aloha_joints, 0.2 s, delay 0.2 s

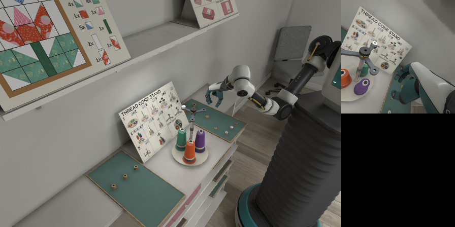R joints 31 -6 99 -42 -107 46, 493 -287 286, 1 0 -100, 43 -90 1, 28, tips 15 25 125, 24 68 125, 6 68 125, -10 40 66, -21 39 60. Torso joints 458. Base. Camera 1026 529 941, -27 -75 -61, -94 34 1
[0.537, -0.113, 1.732, -0.730, -1.872, 0.809, 0.29, 0.015, 0.025, 0.125, 0.024, 0.068, 0.125, 0.006, 0.068, 0.125, -0.010, 0.040, 0.066, -0.021, 0.039, 0.060, 0.458, 0.000, 0.000, 0.000]

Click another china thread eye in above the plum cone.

[0.201, -0.046, 1.969, -0.629, -1.779, 0.826, 0.29, 0.015, 0.025, 0.125, 0.024, 0.068, 0.125, 0.006, 0.068, 0.125, -0.010, 0.040, 0.066, -0.021, 0.039, 0.060, 0.458, 0.000, 0.000, 0.000]
